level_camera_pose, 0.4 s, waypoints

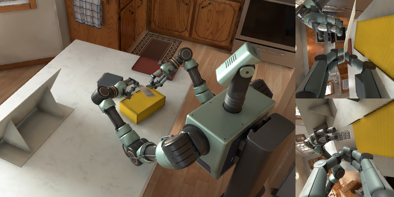R 62 973 1174, -71 56 -43, 48 83 28, 0, tips 0 -6 145, 12 3 146, -12 3 146. L -21 982 1175, 66 29 69, -20 96 -21, 0, tips 0 7 145, 12 -6 146, -12 -6 147. Base. Camera 2073, 3 67 74, 100 -4 0
R515743543429556457548583528000t500500500i500500500m500500500 L495745544566529569480596479000t500500500i500500500m500500500 B500500500

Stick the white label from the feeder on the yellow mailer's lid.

R515743543429556457548583529000t500501499i500499499m500499500 L497753545568529568479596479000t500491496i500507497m500509496
